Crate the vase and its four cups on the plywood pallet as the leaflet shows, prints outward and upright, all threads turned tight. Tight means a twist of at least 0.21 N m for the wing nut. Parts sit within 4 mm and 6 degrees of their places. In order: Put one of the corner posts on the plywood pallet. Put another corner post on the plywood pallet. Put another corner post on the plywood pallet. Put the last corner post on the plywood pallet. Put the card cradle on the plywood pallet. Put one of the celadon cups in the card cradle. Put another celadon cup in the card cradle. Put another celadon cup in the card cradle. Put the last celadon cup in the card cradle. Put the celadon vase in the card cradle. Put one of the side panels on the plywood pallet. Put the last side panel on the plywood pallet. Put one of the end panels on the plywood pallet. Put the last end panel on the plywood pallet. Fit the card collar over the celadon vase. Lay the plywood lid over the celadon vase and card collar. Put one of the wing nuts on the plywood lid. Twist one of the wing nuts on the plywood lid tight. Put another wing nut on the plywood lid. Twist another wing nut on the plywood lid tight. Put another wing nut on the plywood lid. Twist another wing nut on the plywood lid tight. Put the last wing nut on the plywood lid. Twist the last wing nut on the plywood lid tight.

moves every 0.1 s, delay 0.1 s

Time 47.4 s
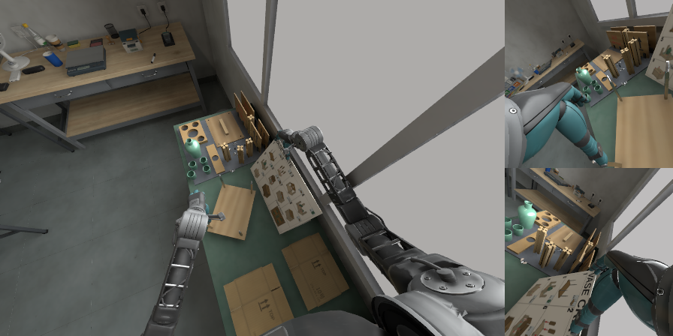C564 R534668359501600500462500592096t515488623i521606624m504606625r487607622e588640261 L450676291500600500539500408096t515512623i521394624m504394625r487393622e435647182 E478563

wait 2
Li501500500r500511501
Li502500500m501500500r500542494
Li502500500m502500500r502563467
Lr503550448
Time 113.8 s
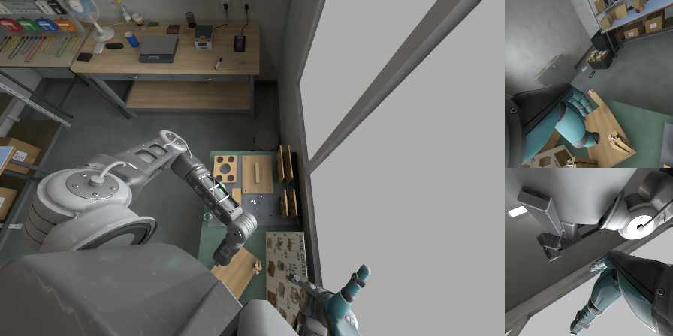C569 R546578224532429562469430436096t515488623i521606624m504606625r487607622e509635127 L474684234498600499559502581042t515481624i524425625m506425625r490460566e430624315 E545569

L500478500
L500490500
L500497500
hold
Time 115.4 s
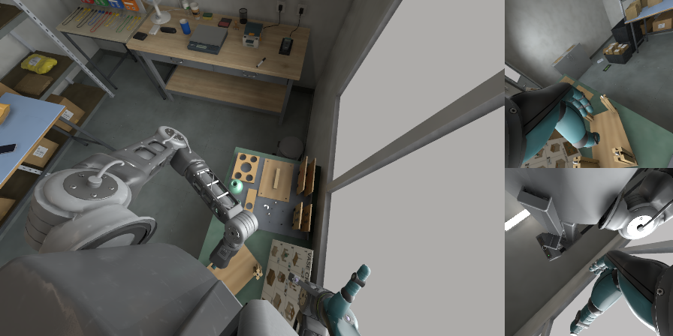C569 R543578223532428562469430436096t515488623i521606624m504606625r487607622e505635127 L470676234498600499559502581042t515481624i524425625m506425625r490460566e428624316 E545569

hold
hold
hold
R500502500 L500502500
R500508500e500508500 L500508500e500508500
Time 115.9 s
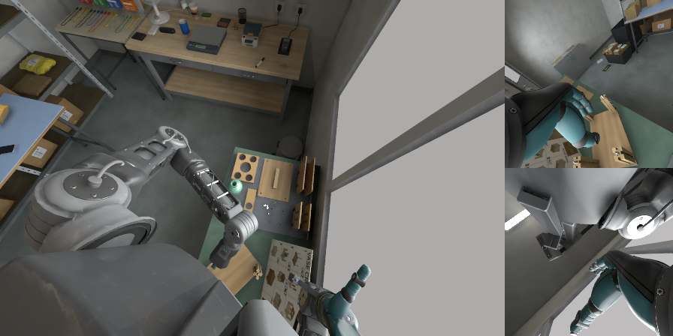C569 R543578223532429562469430436096t515488623i521606624m504606625r487607622e505635126 L470676234498600499559502581042t515481624i524425625m506425625r490460566e428624316 E545569

R500515500e500516500 L500515500e500516500
R500521500e500522500 L500521500e500522500
R500525500e500522500 L500525500e500522500
R500528500e500522500 L500528500e499523499
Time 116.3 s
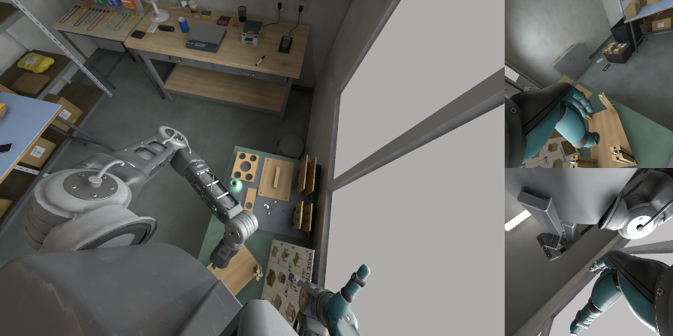C569 R543579224532429562469430436096t515488623i521606624m504606625r487607622e506636127 L471677235498600499559502580042t515481624i524425625m506425625r490460566e429625317 E545569

R500525500e500522500 L500525500e499522499
R500522500e500522500 L500522500e500522500
R500521500e500522500 L500520500e500522501
R500522500e500522500 L500522500e500522500
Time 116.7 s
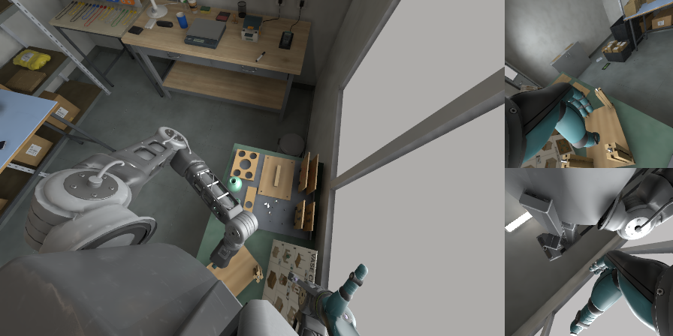C569 R546580225532428562469430435096t515488623i521606624m504606625r487607622e509636128 L474678235498600499559502581042t515481624i524425625m506425625r490460566e431626317 E545569

R500522500e500522500 L500522500e500522500
R500522500e500522500 L500522500e500522500
R500521500e500522500 L500521500e500522500
R500521500e500522500 L500521500e500522500
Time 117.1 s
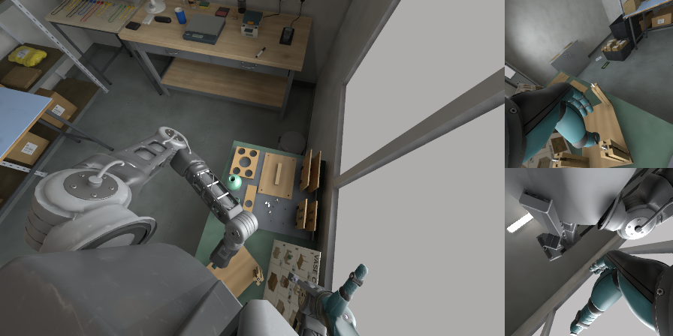C569 R547582222532429562469430436096t515488623i521606624m504606625r487607622e510639125 L475680232498600499559502581042t515481624i524425625m506425625r490460566e432628314 E545569

R500521500e500522500 L500521500e500522500
R500518500e500522500 L500518500e500521501
R500512500e500519501 L500512500e501517501
hold
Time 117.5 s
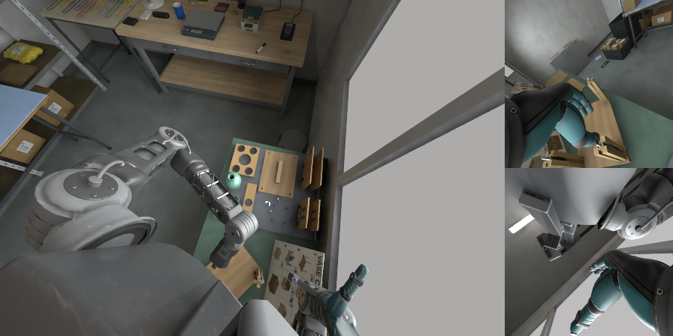C569 R545577224532429562469430436096t515488623i521606624m504606625r487607622e508633127 L473675235498600499559502581042t515481624i524425625m506425625r490460566e431622316 E545569

hold
hold
hold
hold
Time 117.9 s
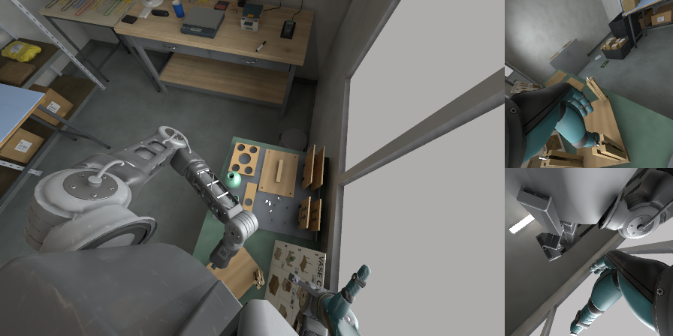C569 R547575223532428562469430435096t515488623i521606624m504606625r487607622e510632126 L474673233498600499559502581042t515481624i524425625m506425625r490460566e432621315 E545569

L500502511500495500500t500507500i500493500m500493500
L500503525500488500500
L500505543500480500500i500494500
L501507555500474500500
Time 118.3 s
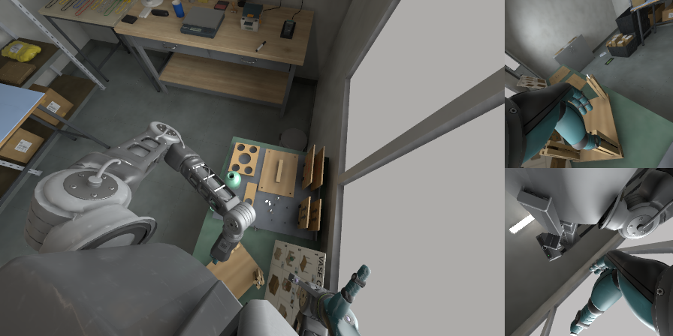C569 R547575223532429562469430436096t515488623i521606624m504606625r487607622e510632126 L474674242498600499545502589054t515488624i524419625m506418625r490460566e422615319 E545569

L501509562501471500500
L501509564501470500500
L501509563500470499500
L501510564500470499500
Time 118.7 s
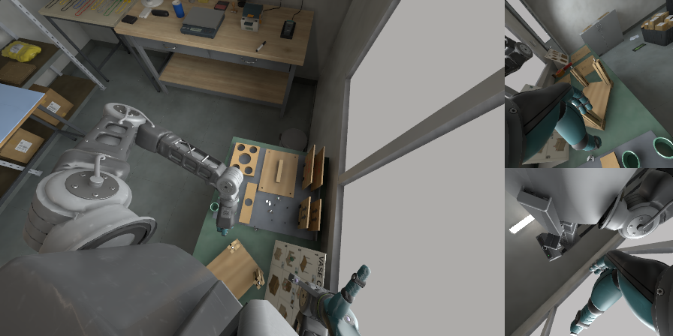C569 R547575223531429563469430436096t515488623i521606624m504606625r487607622e510632126 L475678268498600498504502600056t515488624i524418625m506418625r490460566e402599322 E545569

L501511564501470500500
L501511563501470500500
L501512562501470500500
L501513563501470500500
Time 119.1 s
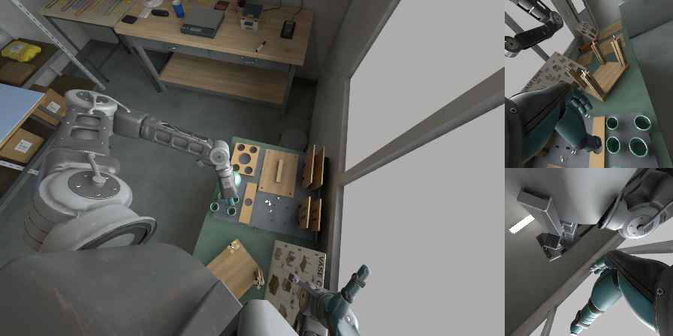C569 R547575223532429562469430436096t515488623i521606624m504606625r487607622e510632126 L475682294499600498462501593056t515488624i524418625m506418625r490460566e393589321 E545569

L501513563501471499500
L500514562501471499500
L500515562501471500500
L501517562500471500500
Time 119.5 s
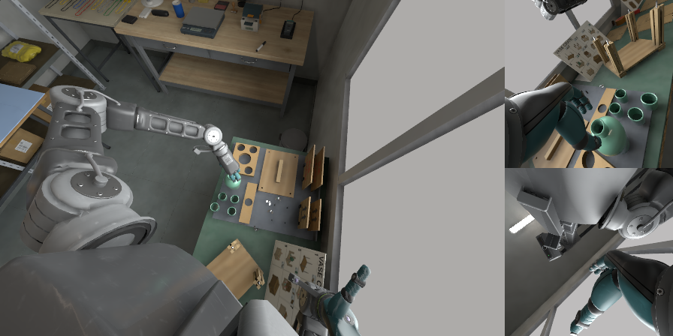C569 R547575223532429562469430436096t515488623i521606624m504606625r487607622e510632126 L475688320499600499428500569056t515488624i524418625m506418625r490460566e391586320 E545569

L501519561501471500500
L501522559501471500500e510510503
L501528556501473500500e514517502
L502534551501476500500
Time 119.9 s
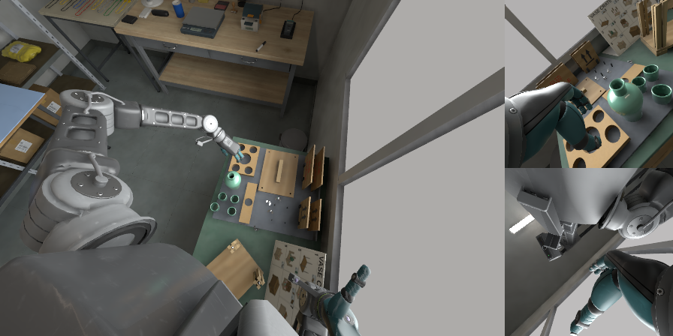C569 R547575223532429562469430435096t515488623i521606624m504606625r487607622e510632126 L475697345500600499406500535056t515488624i524418625m506418625r490460566e395592321 E545569

L500543532501484500500
L500547514501492500500
L500539503
L501526499
